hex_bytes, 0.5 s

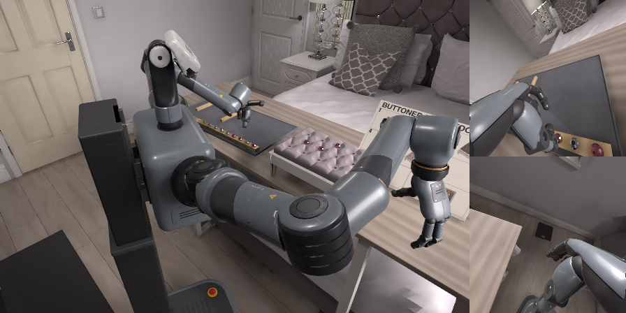R 406 524 512, -16 89 42, 34 45 -83, 96, tips 17 -13 122, 29 102 125, 6 107 124, -18 107 121. L 39 665 1238, 1 100 1, -9 1 -100, 15, tips 18 -25 108, 26 -68 109, 6 -44 75, -13 -40 67. Base. Camera 767, -1 56 83, 100 2 0

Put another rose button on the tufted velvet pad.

800800800800800800000800800800800800800800800800800800800507761A418018047A6D7B800800800800800800800800800800800800800800800
